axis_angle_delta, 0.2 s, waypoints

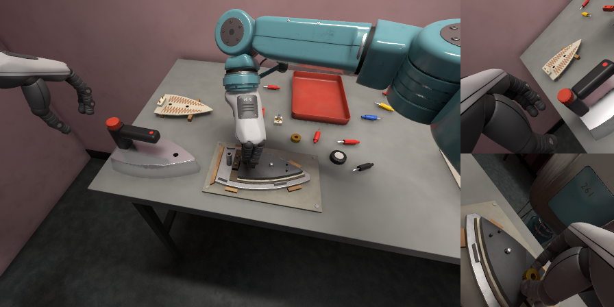R 488 -76 849, 0 0 -100, -100 3 0, 8, tips 17 31 124, 15 63 125, 7 45 63. L 546 244 938, 0 0 -100, -94 35 0, 38, tips 15 -20 125, 24 -73 126, 7 -74 126. Base. Camera 213 -8 1203, 63 -7 -77, -10 -99 0

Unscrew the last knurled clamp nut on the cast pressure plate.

right position: -0.1 0.1 0.2; rotation: 0.00 0.00 -1.00 1.0; gripper: 0.8; thumb: 0.0 -0.1 0.0; index: 0.0 0.1 0.0; middle: 0.0 0.0 0.0
left position: 0.0 0.0 0.0; thumb: 0.0 0.0 0.0; index: 0.0 0.0 0.0; middle: 0.1 0.0 0.0
base: 0.0 0.0 0.0
